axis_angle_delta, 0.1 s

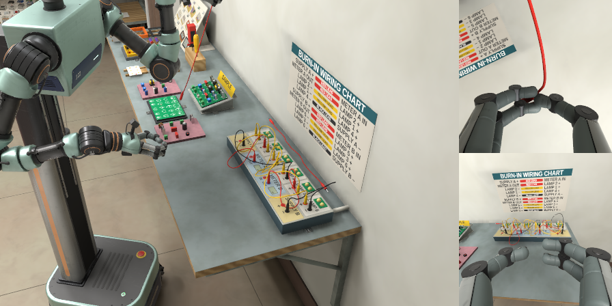R 418 -147 325, 77 54 -33, 57 -82 0, 18, tips 0 -18 130, 12 17 131, -12 17 130. L 510 363 658, 75 58 -32, -40 79 47, 0, tips 0 6 130, 12 -5 131, -12 1 129. Base. Camera 858 -1335 1197, -15 79 -59, 98 19 0

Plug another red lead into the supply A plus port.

right position: 0.4 0.2 -0.2; rotation: -0.32 0.95 0.03 0.3; gripper: 1.8; index: 0.0 0.0 0.0; middle: 0.0 0.0 0.0
left position: 0.6 0.2 -0.3; rotation: -0.37 0.92 -0.12 0.2; gripper: 0.0; thumb: 0.0 -0.7 -0.5; index: 0.0 0.9 -0.5; middle: 0.0 0.3 -0.2
base: 0.1 0.1 0.0
